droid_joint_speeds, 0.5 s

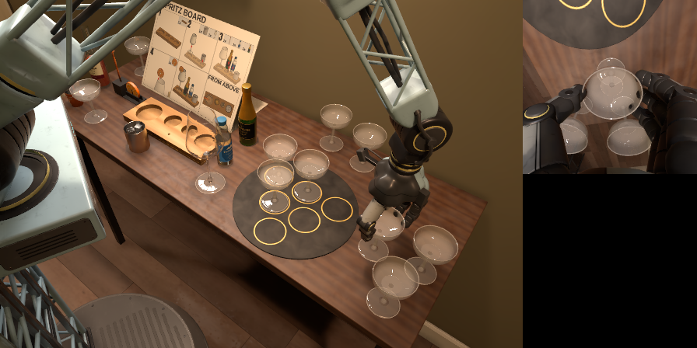R joints 20 48 0 99 0 34 -30, 709 -231 115, 0 0 -100, 98 17 0, 79, tips 0 -49 177, 30 46 179, 0 54 179, -30 44 179. Torso joints 606. Base. Camera 223 -586 832, 32 61 -72, 89 -46 0

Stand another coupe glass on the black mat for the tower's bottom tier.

[-0.02, -0.06, -0.01, 0.04, 0.01, 0.02, 0.04, 0.58, 0.000, 0.003, -0.001, 0.000, -0.006, 0.000, 0.000, 0.000, 0.000, 0.000, -0.006, 0.000, 0.000, 0.000, 0.000, 0.000]
